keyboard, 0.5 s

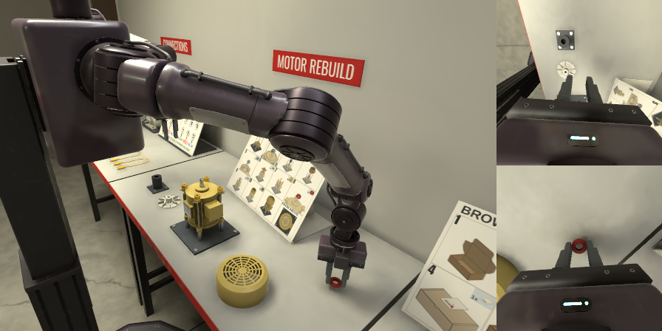R 243 607 579, 0 100 0, 96 0 -27, 28. L -287 396 1074, 0 100 -1, 84 1 54, 26. Base. Camera 635, 1 43 90, 100 -2 0

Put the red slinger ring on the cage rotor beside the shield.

R> a80 r77 w48 q4 x28
